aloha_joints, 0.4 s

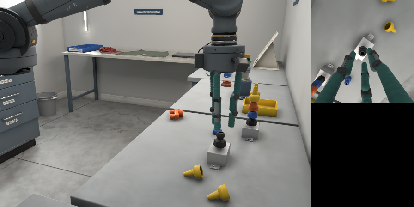R joints 58 -1 57 56 -26 78 -155, 397 -560 108, -4 -5 -100, -98 22 2, 36. Torso joints 813. Camera -302 -646 369, 89 35 -30, 37 -93 1
[1.014, -0.017, 0.990, 0.972, -0.452, 1.364, -2.707, 0.28, 0.813]

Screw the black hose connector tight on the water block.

[1.032, 0.000, 1.079, 0.915, -0.385, 1.355, -2.720, 0.28, 0.813]
